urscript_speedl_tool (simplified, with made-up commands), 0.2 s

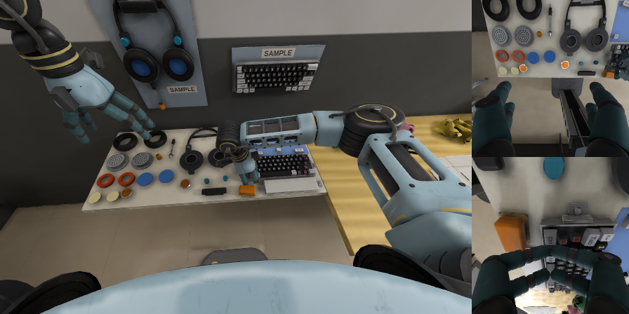R 61 518 285, 36 93 2, -7 0 100, 0, tips 19 -8 109, 19 8 109, -19 8 109, -19 -8 109. L -265 255 250, 0 100 0, 100 0 8, 112, tips 19 66 131, 19 -66 131, -19 -66 131, -19 66 131. Camera 557, 0 82 57, 100 0 0

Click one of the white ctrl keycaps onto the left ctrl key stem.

right: speedl(in_tool([0.000, 0.000, 0.000, 0.00, 0.00, 0.00]), a=5)
right: rq_move(255)
right: set_thumb([0.000, -0.002, -0.005])
right: set_index([0.000, -0.001, -0.005])
right: set_middle([0.000, -0.006, -0.004])
right: set_ring([0.000, 0.001, -0.003])
left: speedl(in_tool([0.000, 0.000, 0.000, 0.00, 0.00, 0.00]), a=5)
left: rq_move(0)
left: set_thumb([0.000, 0.000, 0.000])
left: set_index([0.000, 0.000, 0.000])
left: set_middle([0.000, 0.000, 0.000])
left: set_ring([0.000, 0.000, 0.000])
